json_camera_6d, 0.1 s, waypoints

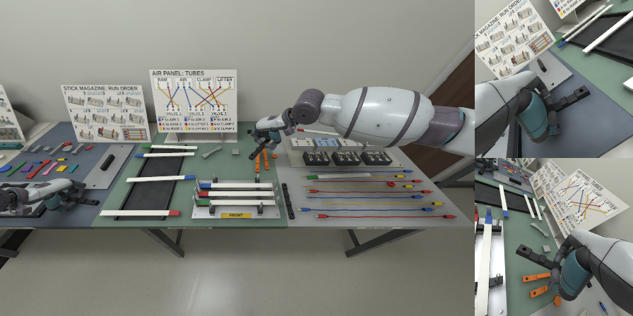R 115 -54 689, 0 66 75, -76 -49 43, 4, tips 24 41 132, 27 75 135, 9 56 79. L -675 183 670, 0 66 75, -10 75 -66, 4, tips 24 -40 132, 27 -74 134, 9 -56 78. Base. Head 0 48. Camera 1438, 0 -67 -74
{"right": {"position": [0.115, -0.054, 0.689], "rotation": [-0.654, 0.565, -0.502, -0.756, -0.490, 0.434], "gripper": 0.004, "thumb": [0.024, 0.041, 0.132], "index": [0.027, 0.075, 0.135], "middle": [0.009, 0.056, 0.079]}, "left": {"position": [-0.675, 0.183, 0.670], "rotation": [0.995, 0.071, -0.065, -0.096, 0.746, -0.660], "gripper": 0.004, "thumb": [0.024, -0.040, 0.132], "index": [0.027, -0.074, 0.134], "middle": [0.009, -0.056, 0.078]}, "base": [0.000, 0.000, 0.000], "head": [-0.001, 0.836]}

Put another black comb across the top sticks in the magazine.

{"right": {"position": [0.100, 0.010, 0.634], "rotation": [-0.329, 0.689, -0.646, -0.944, -0.249, 0.215], "gripper": 0.000, "thumb": [0.025, 0.046, 0.130], "index": [0.027, 0.070, 0.132], "middle": [0.009, 0.056, 0.079]}, "left": {"position": [-0.675, 0.186, 0.670], "rotation": [0.994, 0.080, -0.072, -0.108, 0.738, -0.666], "gripper": 0.000, "thumb": [0.025, -0.046, 0.130], "index": [0.027, -0.068, 0.132], "middle": [0.009, -0.056, 0.078]}, "base": [0.000, 0.000, 0.000], "head": [0.000, 0.835]}
